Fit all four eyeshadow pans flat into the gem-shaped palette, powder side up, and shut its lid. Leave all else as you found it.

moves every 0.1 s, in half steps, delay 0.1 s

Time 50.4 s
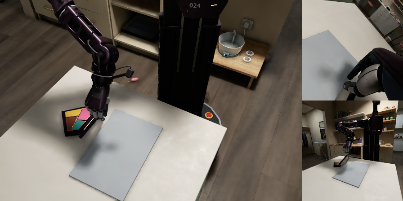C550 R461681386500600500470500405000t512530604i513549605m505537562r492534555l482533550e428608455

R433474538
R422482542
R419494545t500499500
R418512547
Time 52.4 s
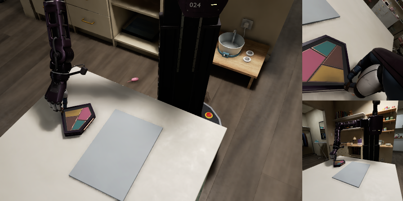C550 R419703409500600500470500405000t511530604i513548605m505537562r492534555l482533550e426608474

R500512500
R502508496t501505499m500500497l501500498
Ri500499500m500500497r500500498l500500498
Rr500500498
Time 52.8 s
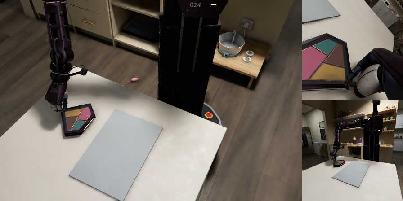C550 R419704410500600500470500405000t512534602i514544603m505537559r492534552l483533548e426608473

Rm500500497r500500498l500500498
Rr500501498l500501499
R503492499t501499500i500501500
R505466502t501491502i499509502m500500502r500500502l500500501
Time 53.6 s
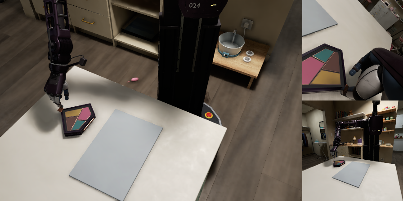C550 R422693412506600498470500405018t513518605i513561605m505536560r492534553l482533548e426603481

R518460514486500459500m500501502r500500502
R516470514485500456500m500501502e502452475
R518478514485500456500r500500502
R517482516487500455500
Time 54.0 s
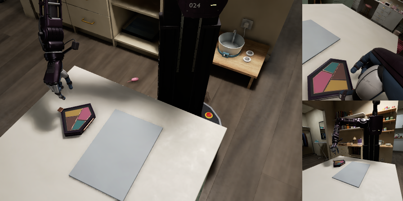C550 R426685415534594489470499405025t513514604i512565605m505536562r492534555l482533550e427592481

R513486515487500455500
R510492511487500455500
R506498507489498466500
R504498502493500482500
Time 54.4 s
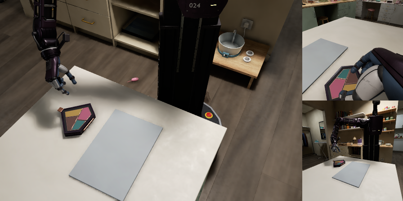C550 R429682417560578481469500405025t513513604i512565605m505537562r492534556l482533550e427592477

R504500502498500495500
R504498500
hold
hold
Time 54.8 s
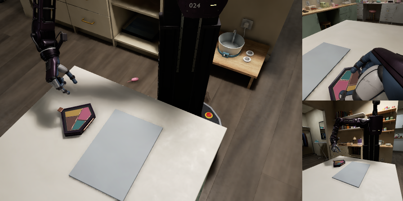C550 R429681417564574480470500405025t513513604i512565605m505537562r492534556l482533550e426594476

hold
hold
hold
hold
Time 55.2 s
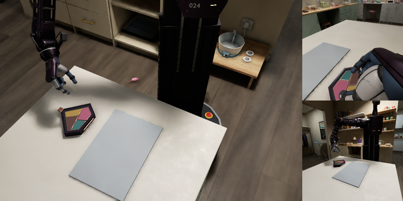C550 R429681417564574480470500405025t513513604i512565605m505537562r492534556l482533550e426594476

hold
hold
hold
hold
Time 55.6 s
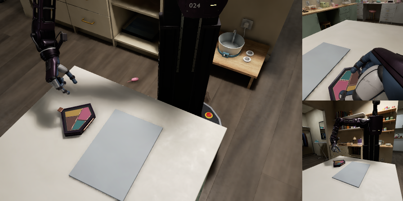C550 R429681417564574480470500405025t513513604i512565605m505537562r492534556l482533550e426594476

done
